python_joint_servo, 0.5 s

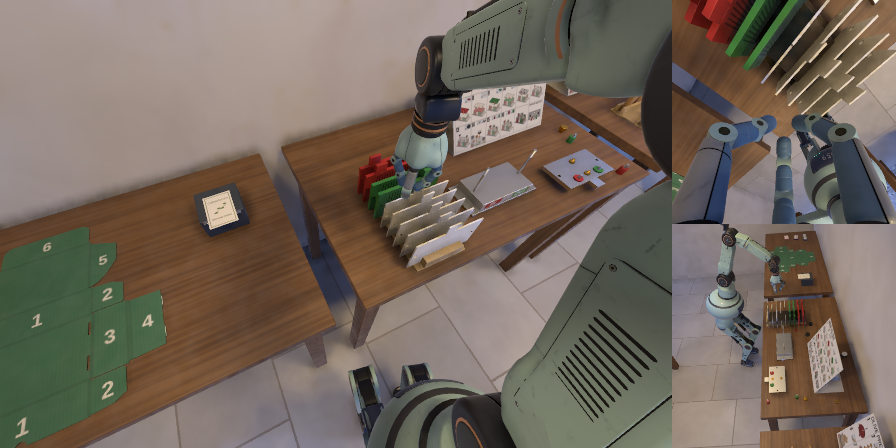R joints 4 6 109 0 57 150, 410 -27 236, 1 0 -100, -89 -45 0, 21, tips 0 -18 147, 16 9 147, -16 9 147. Torso joints 249. Base. Head -10 56. Camera 44 198 684, 55 -10 -83, -17 -98 0
arm.servo_j([0.064, 0.096, 1.894, 0.008, 0.987, 2.609])
arm.gripper.move(0.021)
arm.move_thumb(0.000, -0.018, 0.147)
arm.move_index(0.016, 0.009, 0.147)
arm.move_middle(-0.016, 0.009, 0.147)
torso.move(0.249)
base.move(0.000, 0.000, 0.000)
head.move(-0.175, 0.979)

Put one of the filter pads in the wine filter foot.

arm.servo_j([0.063, 0.090, 1.887, 0.008, 0.988, 2.609])
arm.move_middle(-0.016, 0.010, 0.147)
torso.move(0.226)
